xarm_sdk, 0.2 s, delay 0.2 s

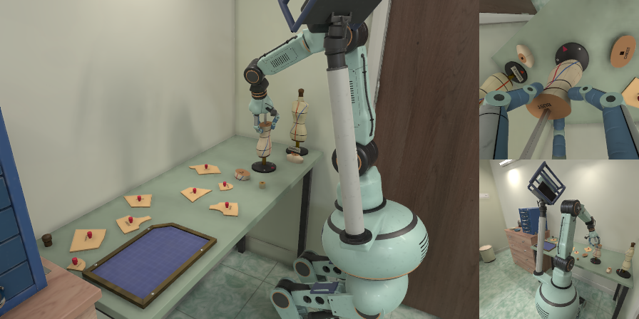R 375 -102 191, 5 -35 -94, 84 52 -15, 46, tips 0 -34 147, 19 11 143, -31 18 147. Base. Camera -318 1100 631, 52 -76 -39, -83 -56 0
arm.set_servo_cartesian([375.3, -101.6, 190.5, -170.9, 18.4, 124.5])
arm.set_gripper_position(274)
arm.move_thumb(0.0, -34.2, 146.8)
arm.move_index(19.3, 11.5, 143.3)
arm.move_middle(-31.3, 18.0, 146.7)
base.move(0.0, 0.0, 0.0)

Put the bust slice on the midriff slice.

arm.set_servo_cartesian([374.4, -100.9, 188.9, -171.0, 18.4, 124.4])
arm.set_gripper_position(185)
arm.move_thumb(0.0, -26.9, 145.1)
arm.move_index(19.2, 11.3, 143.3)
arm.move_middle(-23.8, 8.6, 143.7)
